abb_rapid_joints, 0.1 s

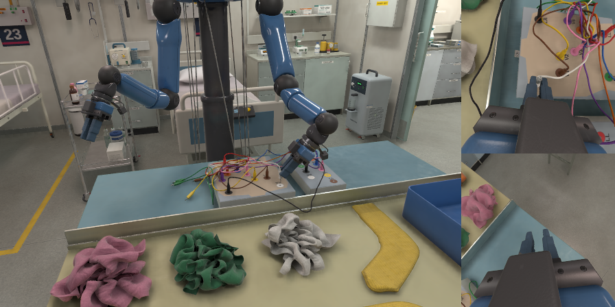R joints 42 3 122 0 -88 0, 432 -530 254, 45 -40 -80, -66 -75 0, 21. L joints 5 26 60 38 -94 -102, 571 121 97, -7 -62 -78, -99 12 -1, 10. Torso joints 837. Base. Camera 1483 -239 630, -89 17 -42, 20 98 -3
T_ROB_R: MoveAbsJ [41.8,3.2,121.9,0.0,-88.2,-0.2], vmax, fine, tool0;
T_ROB_R: g_MoveTo 20.9;
T_ROB_L: MoveAbsJ [4.8,26.2,59.7,37.8,-93.6,-101.9], vmax, fine, tool0;
T_ROB_L: g_MoveTo 9.9;
Set_torso [836.5];
Set_base [0.0,0.0,0.0];

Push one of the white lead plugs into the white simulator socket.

T_ROB_L: MoveAbsJ [5.6,26.6,57.7,39.4,-93.1,-102.7], vmax, fine, tool0;
T_ROB_L: g_MoveTo 0.0;
Set_base [-0.1,-0.1,0.0];
